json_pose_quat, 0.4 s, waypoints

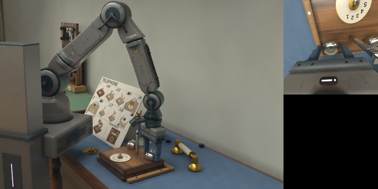R 105 -423 62, 0 1 -100, 62 79 0, 68. Base. Camera -1119 -805 606, 92 32 -23, 34 -94 2
{"arm": {"position": [0.105, -0.423, 0.062], "rotation": [0.003, -0.328, -0.945, -0.003], "gripper": 0.068}, "base": [0.000, 0.000, 0.000]}

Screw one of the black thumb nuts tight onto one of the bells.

{"arm": {"position": [0.105, -0.423, 0.067]}}
